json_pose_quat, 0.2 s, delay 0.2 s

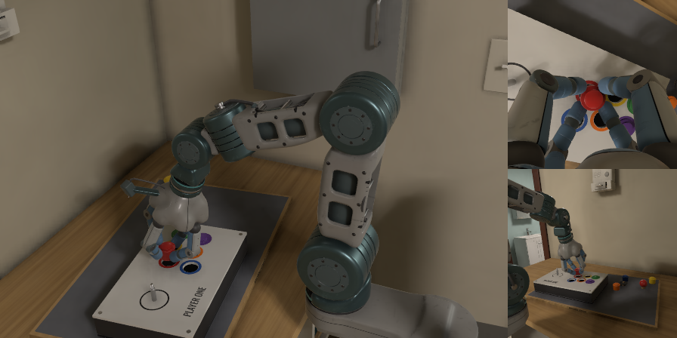R 565 -42 105, 36 -2 -93, -33 -94 -10, 29, tips 0 -23 157, 24 0 157, 0 25 157, -23 0 157. Base. Camera 77 755 821, 30 -80 -51, -94 -33 -4
{"arm": {"position": [0.565, -0.042, 0.105], "rotation": [0.019, -0.968, 0.172, -0.180], "gripper": 0.029, "thumb": [0.000, -0.023, 0.157], "index": [0.024, 0.000, 0.157], "middle": [0.000, 0.025, 0.157], "ring": [-0.023, 0.000, 0.157]}, "base": [0.000, 0.000, 0.000]}

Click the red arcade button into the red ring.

{"arm": {"position": [0.563, -0.041, 0.091], "gripper": 0.014, "thumb": [0.000, -0.020, 0.156], "index": [0.020, 0.000, 0.156], "middle": [0.000, 0.019, 0.155], "ring": [-0.020, 0.000, 0.156]}}
